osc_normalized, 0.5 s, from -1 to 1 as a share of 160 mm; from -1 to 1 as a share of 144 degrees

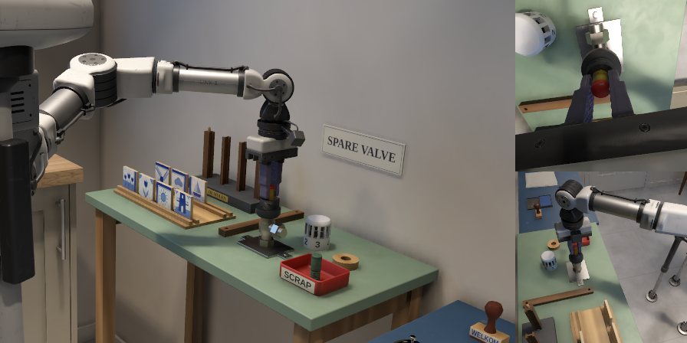R 785 -196 129, 0 -1 -100, -95 30 0, 19. Camera -400 -751 521, 87 43 -26, 46 -89 6

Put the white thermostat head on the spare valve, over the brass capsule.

[-0.001, 0.000, 0.040, 0.000, 0.000, 0.000, -0.38]
